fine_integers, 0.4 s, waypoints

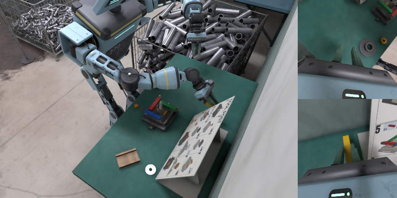R 770 -10 108, 76 6 -64, 8 -100 0, 20. L 505 256 148, 40 -51 -76, -78 -62 0, 25. Base. Camera 922 -791 1003, -39 51 -76, 81 59 -1
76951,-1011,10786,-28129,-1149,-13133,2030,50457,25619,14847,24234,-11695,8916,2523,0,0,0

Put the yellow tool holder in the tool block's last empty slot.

75385,-2789,22424,-27474,-3156,-12806,30,50415,25618,14843,24236,-11697,8918,2523,6,-13,0
